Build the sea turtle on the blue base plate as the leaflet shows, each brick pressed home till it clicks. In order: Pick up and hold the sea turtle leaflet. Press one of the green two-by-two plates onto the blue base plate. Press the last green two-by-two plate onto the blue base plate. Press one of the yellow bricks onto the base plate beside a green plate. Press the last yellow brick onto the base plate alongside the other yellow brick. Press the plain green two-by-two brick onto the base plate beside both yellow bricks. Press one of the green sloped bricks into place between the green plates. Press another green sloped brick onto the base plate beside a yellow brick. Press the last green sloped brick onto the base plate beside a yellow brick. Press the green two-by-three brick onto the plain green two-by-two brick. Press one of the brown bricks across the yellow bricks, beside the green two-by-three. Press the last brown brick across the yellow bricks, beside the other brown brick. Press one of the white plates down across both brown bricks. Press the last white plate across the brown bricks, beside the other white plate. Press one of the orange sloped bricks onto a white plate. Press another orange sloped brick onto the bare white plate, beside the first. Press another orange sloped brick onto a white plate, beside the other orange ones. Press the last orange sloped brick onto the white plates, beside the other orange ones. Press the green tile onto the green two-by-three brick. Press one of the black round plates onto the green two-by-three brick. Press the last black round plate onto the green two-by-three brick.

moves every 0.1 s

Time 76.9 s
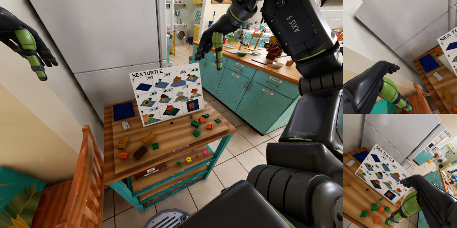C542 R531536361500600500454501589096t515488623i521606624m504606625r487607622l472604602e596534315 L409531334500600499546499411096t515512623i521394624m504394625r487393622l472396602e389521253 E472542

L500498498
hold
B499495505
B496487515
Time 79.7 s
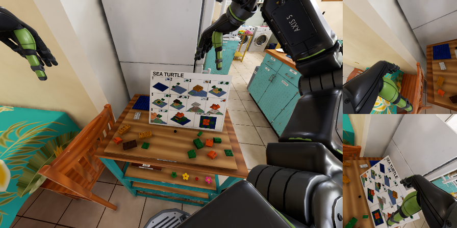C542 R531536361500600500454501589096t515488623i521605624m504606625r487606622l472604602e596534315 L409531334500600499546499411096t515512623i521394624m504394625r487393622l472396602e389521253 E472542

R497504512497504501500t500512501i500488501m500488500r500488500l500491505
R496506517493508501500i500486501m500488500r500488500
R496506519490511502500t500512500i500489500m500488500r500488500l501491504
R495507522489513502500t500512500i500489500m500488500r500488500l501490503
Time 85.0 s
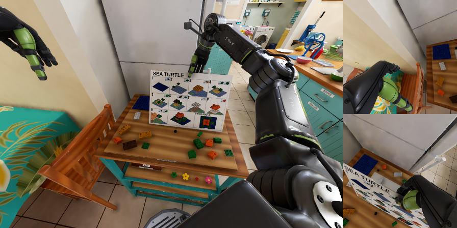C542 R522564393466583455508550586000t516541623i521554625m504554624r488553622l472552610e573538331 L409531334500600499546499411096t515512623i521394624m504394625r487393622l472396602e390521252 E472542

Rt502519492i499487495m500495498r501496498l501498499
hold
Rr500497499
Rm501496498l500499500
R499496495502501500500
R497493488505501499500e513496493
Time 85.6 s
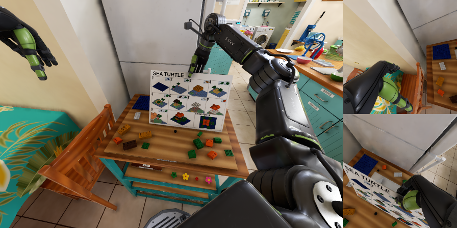C542 R522564393466583456508549587000t515541624i521554626m504554625r488552621l472551609e574538330 L409531334500600499546499411096t515512623i521394624m504394625r487393622l472396602e390521252 E472542

R496488479509501498500e521497490
R495483471512501498500e525499487
R495477471511501498500
R497469479508500498500
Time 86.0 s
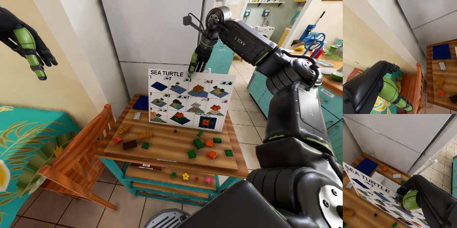C542 R520558384468590470511535593000t516541624i521554626m504554625r488552621l473551609e583536325 L409531334500600499546499411096t515512623i521394624m504394625r487393622l472396602e389521252 E472542

R497466488
R498470494501500500500
R499478498
R500488498
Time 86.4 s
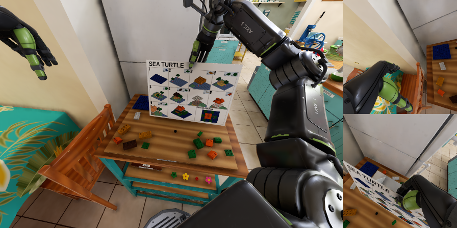C542 R520546381469591474511531594000t516541624i521554626m504553624r488552621l473550609e582532325 L409531334500600499546499411096t515512623i521394624m504394625r487393622l472396602e390521252 E472542

R500496498
hold
hold
hold
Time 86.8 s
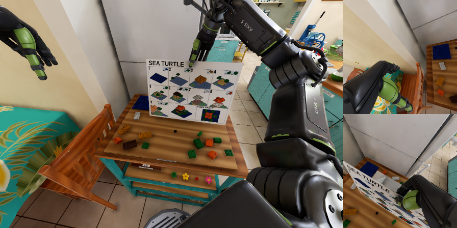C542 R520545381469591474511531594000t516541624i521554626m504553624r488552621l473550609e581532325 L409531334500600499546499411096t515512623i521394624m504394625r487393622l472396602e390521252 E472542

R507491500500502500500
R517484502500504500500
R530474504500508500500
R539468505500512500500
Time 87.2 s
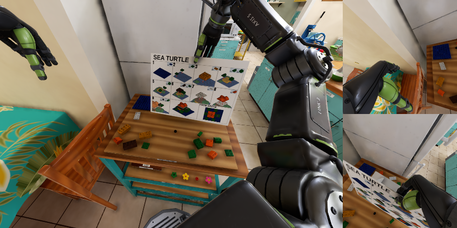C542 R527540383467591475517531593000t516541624i521554626m504553624r488552621l473550609e582530323 L409531334500600499546499411096t515512623i521394624m504394625r487393622l472396602e390521252 E472542

R543465506500514500500i499486494m500497499r500497498
R542465507500514499500
R540466507500513499500
R536469506500512499500
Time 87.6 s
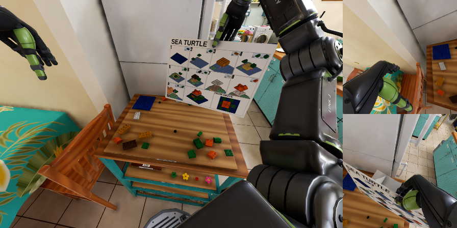C542 R545526387463591483536531588000t516540624i523554626m504554625r487552621l473550609e581523321 L409531334500600499546499411096t515512623i521394624m504394625r487393622l472396602e389521252 E472542

R529475504500510499500
R521481502500507500500
R511489500
hold
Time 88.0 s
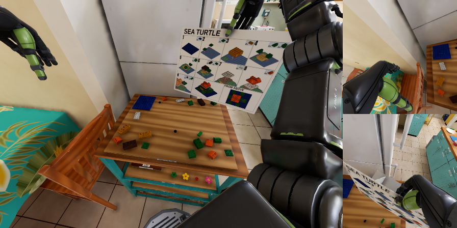C542 R555518388461591486545532584000t516540624i523554626m504553625r487552621l473550609e578517320 L409531334500600499546499411096t515512623i521394624m504394625r487393622l472396602e389521252 E472542

hold
hold
hold
E502500
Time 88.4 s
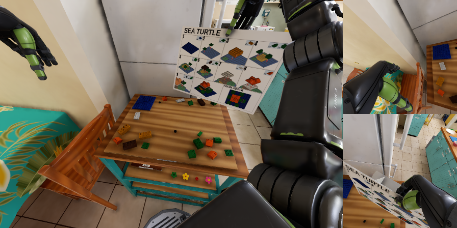C542 R555518389461591486545532584000t516540624i523554626m504553625r487552621l473550609e578517320 L409531334500600499546499411096t515512623i521394624m504394625r487393622l472396602e389521252 E472542

E517500
E545499
E580498
E610497
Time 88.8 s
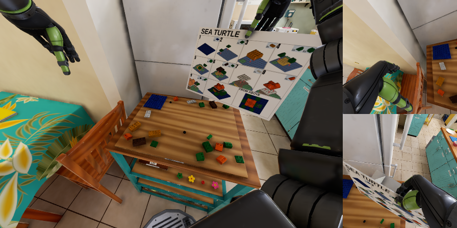C542 R579518378459591493557532576000t516540624i523554626m504553625r487552621l473550609e591518306 L426531346500600499532499405096t515512623i521394624m504394625r487393622l472396602e394521269 E481542

E628497
E631497
E619498
E592498
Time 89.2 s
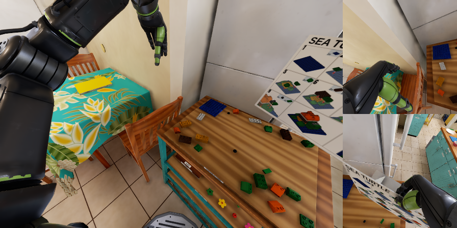C541 R638518323461591512586532540000t516540624i523554626m504553625r487552621l473550609e616518254 L488531366499600499484499401096t515512623i521394624m504394625r487393622l472396602e424521312 E509542

E556499
Ri497485493r501498499
hold
hold
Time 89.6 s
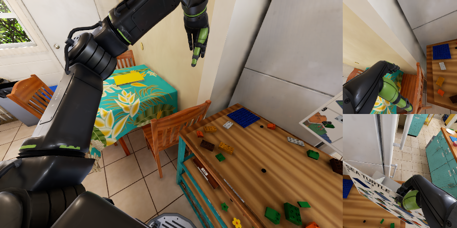C541 R657518284465591522593532518000t516540624i521553625m504553625r487552621l473550609e618518223 L522531364499600500460499408096t515512623i521394624m504394625r487393622l472396602e447521327 E523541

hold
Rt502519492i500486494r500499500
hold
hold
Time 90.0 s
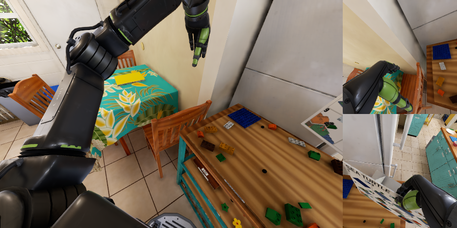C541 R657518283465591522593532517000t516540624i522553625m504554625r488552621l473550609e618518222 L523531363499600500460499409096t515512623i521394624m504394625r487393622l472396602e448521328 E524541

Rr501497499 Li499500500m500507500r500502500
Li497500500m500533494r500520501l501508504
Li495500500m501555473r501551487l503537506
Lm502549457r502561457l507561486
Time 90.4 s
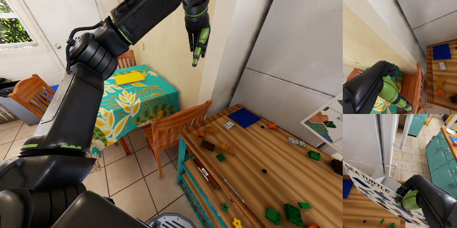C541 R657518283465591522593532517000t516540624i522553626m504553625r488552621l473550609e618518222 L523531363499600500460499409084t515512623i518395624m504431617r488420621l473410608e448521328 E524541

Li497500500m502526462r502540448l506552460
Lr502513464l504525456
Lm500502493r501501488l500503475
Lm500500494r500500498l500500492
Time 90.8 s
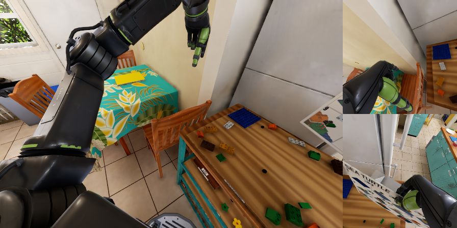C541 R657518283465591522593532517000t516540624i522553625m504553625r488552621l473550609e618518222 L523531363499600500460499409071t515512623i515395624m506456579r490460570l479462564e448521328 E524541

L499500499t500495501i500509501r500500496l500499495
L502507494500501500500t500488501i500516500
L506515488500503500500t500486501i500515496
L511525481500508500500t500488497i500514487
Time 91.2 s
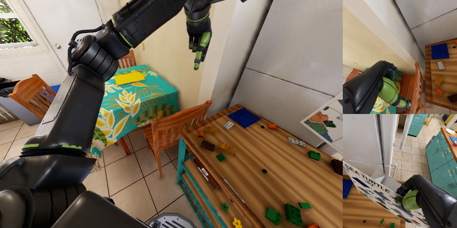C541 R657518283465591522593532517000t516540624i522553625m504553625r488552621l473550609e618518222 L525535361499600500458499409052t515501624i515411623m506456574r490460566l478461560e447523329 E524541

L515532476500512500500t500490491i501512484
L517536473500513499500t500487483i501510488
L517537473500513499500i501510495
L517537473500512500500t501489491i501509499e502516505
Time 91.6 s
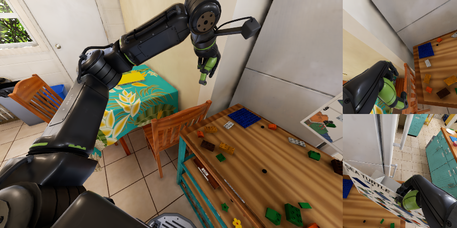C541 R657518283465591522593532517000t516540624i522553625m504553625r488552621l473550609e618518223 L533550350499600500442500419029t516485609i516426608m506456574r490460566l478461560e447532332 E524541

L518537472500512500500t501490497i500505500
L518537472500512500500t500498499i500502499
L518537472500512499500t500495498i501507497m500500498r500499498l501500498
L517537473499512499500t500499500i500501500m500500501r500499500l501500500
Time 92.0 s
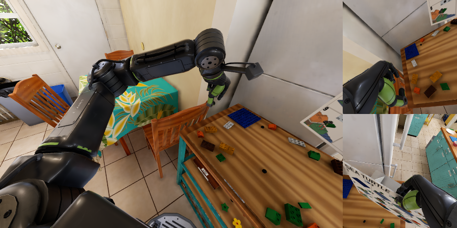C541 R657519283465591522593532517000t516540624i522553625m504553625r488552621l473550609e618518222 L541567338500600501428500431018t516478606i517433606m506456573r490460565l479461559e449539334 E524541

L517537473499512500500t501497500m500500501r500500501
L517537473500512500500t501497499i500501500m500500501r500500501
L517536473500512499500t501498500i500499500
L517538474500513499500i500499501e515521500
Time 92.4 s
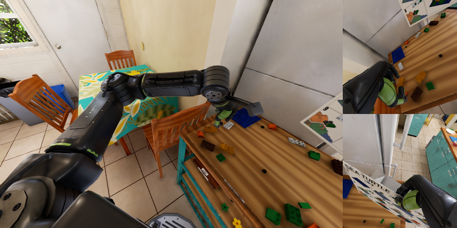C541 R657519283465591522593532517000t516540624i522553625m504553625r488552621l473550609e618518222 L549584327500600500417500445013t517474605i517434607m506456574r490460566l479461559e455549335 E524541

L516539476500513499500t500501501e513521500
Rt503519492i498485493r500498499 L512542481500509500500e511523499
L508544486500505500500e510525498
L504540492
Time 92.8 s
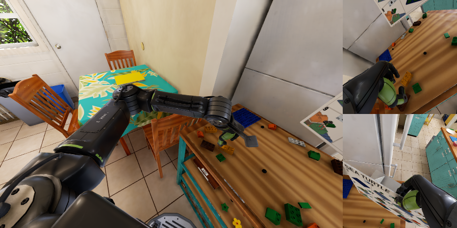C541 R657519283465591522593532517000t516540624i522553625m504553625r488552621l473550609e618518223 L555602318499600500410500457015t517474606i517432608m506456574r490460566l479461560e460558334 E524541

L500533497
L498523499
L498514500
L499506500
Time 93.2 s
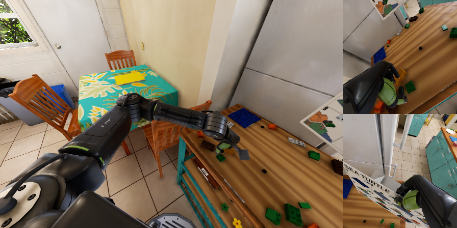C541 R657518284465591522593532517000t516540624i523553625m504553625r488552621l473550609e618518222 L555613317500600500409500458015t517474606i517432608m506456574r490460566l479461560e460565333 E524541

hold
hold
hold
hold
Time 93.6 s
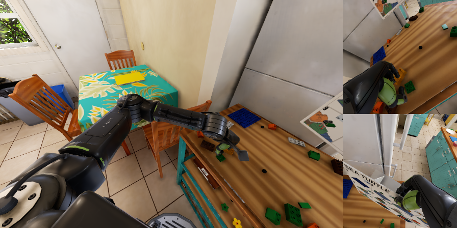C541 R657519283465591522593532517000t516540624i523553625m504553625r488552621l473550609e618518223 L556614318500600500409500457015t517474606i517432608m506456574r490460566l479461560e460566334 E524541

hold
L497498499
hold
hold
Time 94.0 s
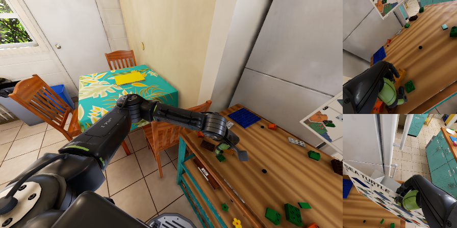C541 R657519283465591522593532517000t516540624i523553625m504553625r488552621l473550609e618518223 L555614317500600500410500457015t517474606i517432608m506456574r490460566l479461560e460566334 E524541

hold
L498505498
L497511497
L497517497
